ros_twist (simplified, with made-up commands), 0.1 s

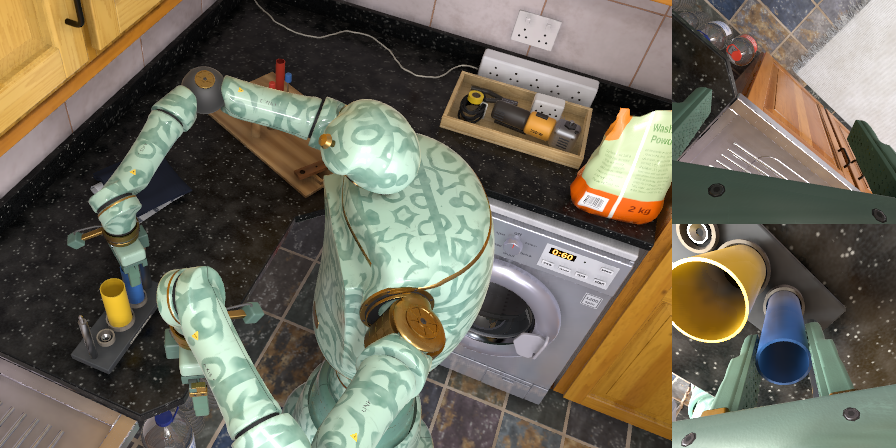R 526 -109 115, 0 0 -100, 42 -91 0, 35. L 377 239 296, 0 0 -100, 0 100 0, 110. Base. Camera 328 776 1256, -16 -65 -75, -99 14 9

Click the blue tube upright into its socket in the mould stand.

right_twist: {linear: {x: 0.000, y: 0.000, z: 0.000}, angular: {x: 0.00, y: 0.00, z: 0.00}}
right_gripper: {position: 0.050}
left_twist: {linear: {x: 0.000, y: 0.000, z: 0.000}, angular: {x: 0.00, y: 0.00, z: 0.00}}
left_gripper: {position: 0.110}
cmd_vel: {linear: {x: 0.000, y: 0.000}, angular: {z: 0.00}}
